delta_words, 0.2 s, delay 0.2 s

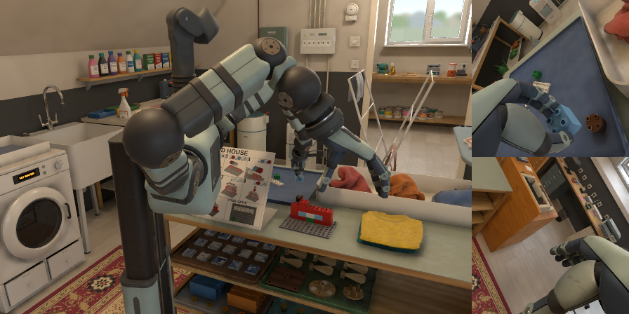R 196 259 599, 0 100 0, 99 0 -12, 81, tips 13 -10 103, 18 89 104, 3 90 105, -11 90 102. L 255 571 1458, 0 100 0, 5 0 -100, 26, tips 13 -19 104, 20 -58 105, 5 -58 105, -8 -35 47. Base. Camera 701, -1 31 95, 100 2 0

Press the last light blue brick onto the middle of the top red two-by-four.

R right 0 L right 18 near 95 cw 18 close 15t501483496i499509498m500509497r500500501 B500500500
